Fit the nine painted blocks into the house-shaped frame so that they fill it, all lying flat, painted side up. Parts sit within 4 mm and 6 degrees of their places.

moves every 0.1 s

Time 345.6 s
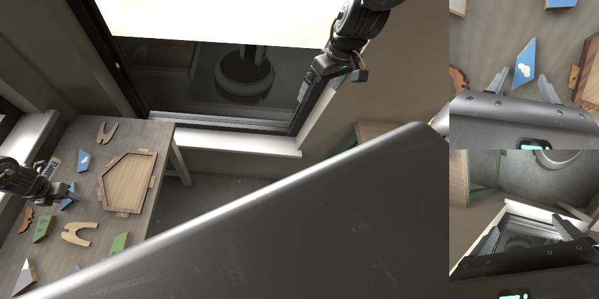C563 R568616358500600500409500457110e613511334 L356692294500600500599500510060e361578252

hold
hold
hold
hold
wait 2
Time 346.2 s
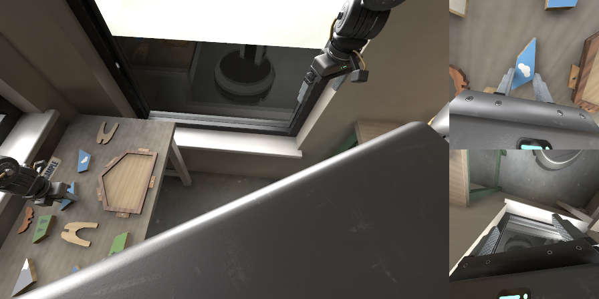C563 R568616358500600500409500457110e613511334 L356692294500600500599500510039e362578252

L500487500
L501475501500498500500e492479497
L506470506500492500500
L513476511500484500500
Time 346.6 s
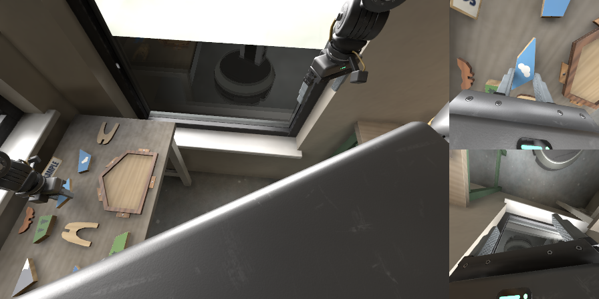C563 R568616358500600500409500457110e613512335 L358684296500600500598500518039e359572251

L521486520500472500500
L527494527500463500500
L532500531499457500500
L536500534500453500500
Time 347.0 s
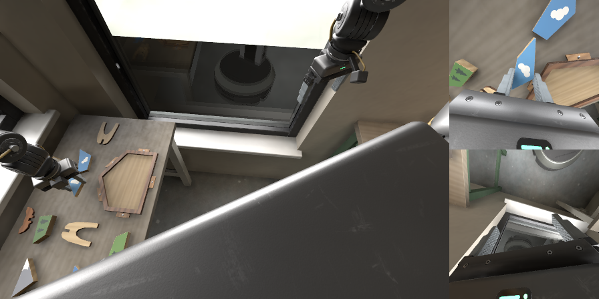C563 R568616358500600500409500457110e613512334 L369681307500600500575500566039e363574257

L537500536500451500500
L537500534500451500500
L537500534500451500500
L537500535500451500500
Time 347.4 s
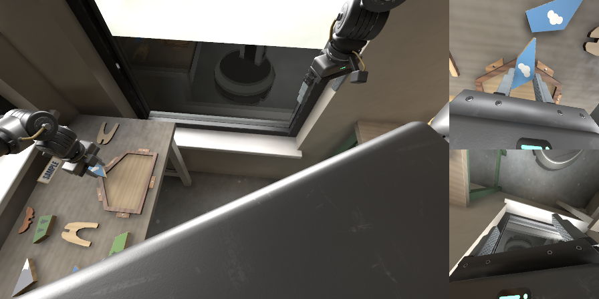C563 R568616358500600500409500457110e613512335 L384681322500600500515500599039e374581268

L536500535500451500500
L535501534500452500500
L531505530500457500500
L527511525500464500500
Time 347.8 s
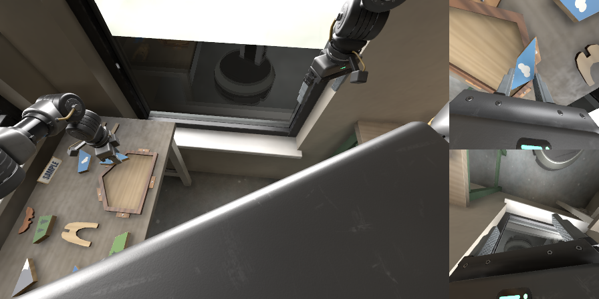C563 R568616358500600500409500457110e613512334 L397683335500600500452500588039e390586280

L519513517500474500500
L512511511501483500500
L505509506501492501500
L501507502
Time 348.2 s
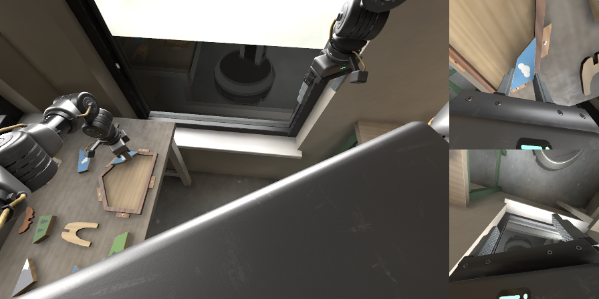C563 R568616358500600500409500457110e613512334 L402687340500600500435500576039e402589286

L500504500500500500500
L499501500
hold
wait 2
L500500499
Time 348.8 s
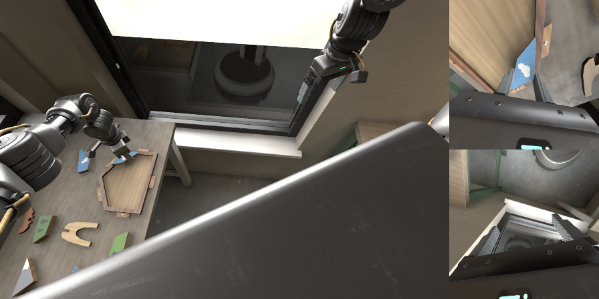C563 R568616358500600500409500457110e613512334 L402688340500600500435500576039e404590286

L500501499
L500503499
L500504499
L500504499
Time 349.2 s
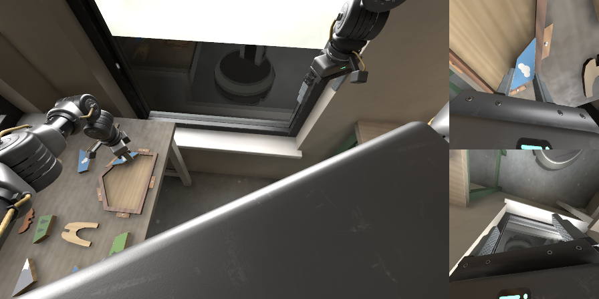C563 R568616358500600500409500457110e613512334 L401689340500600500435500576039e404590286

L500503500
L500503500
L500502501
L499502501
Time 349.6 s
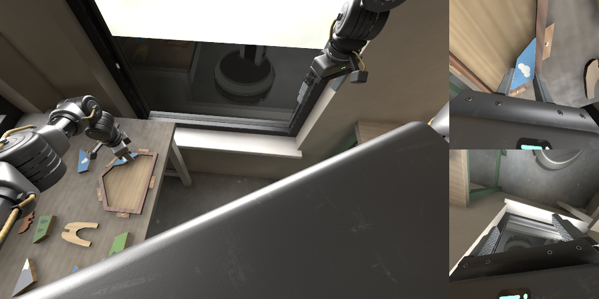C563 R568616358500600500409500457110e613512334 L402690340500600500435500576039e406591287

L499502502
L500502501
L500502501
hold
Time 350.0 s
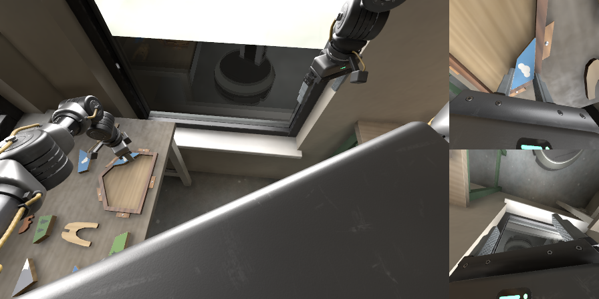C563 R568616358500600500409500457110e613512334 L401691340500600500435500576039e409591288

hold
hold
L500500500500500500510
L500500500500500500509
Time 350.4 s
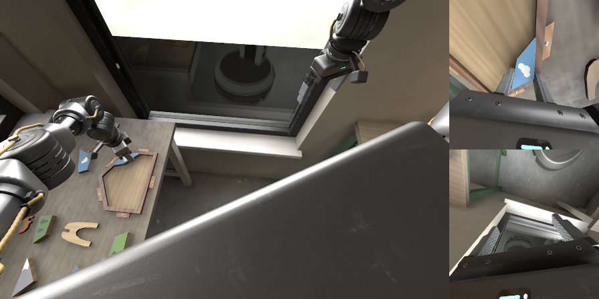C563 R568616358500600500409500457110e613512335 L401691340500600500435500576048e410591289

hold
hold
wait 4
L500488500
L499476499500501500521
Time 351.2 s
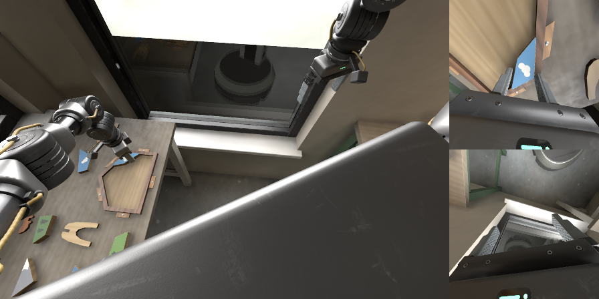C563 R568616358500600500409500457110e613512334 L402690340500600500435500576048e407591288

L493477491500505500500
L487488479500510500500
L480496465500517500500e449497469
L474499454500524499500
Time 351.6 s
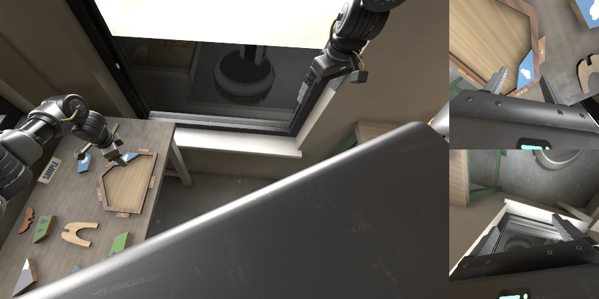C563 R568616358500600500409500457110e613512334 L397683333499600500446499584069e389588278

L469500445500528499500
L467500440500530500500
L466500439500532500500
L467500439499532500500
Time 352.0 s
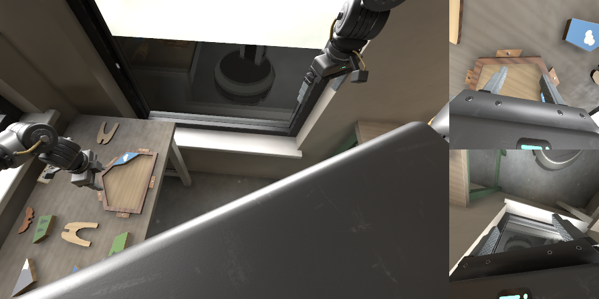C563 R568616358500600500409500457110e613512334 L386683312499600501479499598069e368585258

L466500440499532499500
L467500441500531499500
L466501440500531500500
L466500439500531500500
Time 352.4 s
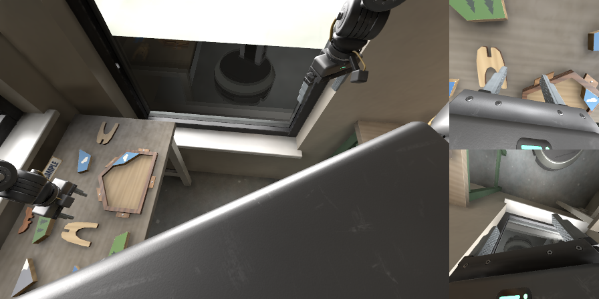C563 R568616358500600500409500457110e613512334 L371683284500600500530500595069e356580235

L466500440500531500500e482482449
L466500440500532500500e485480449
L466500440500532500500e489481450
L466500440500531500500
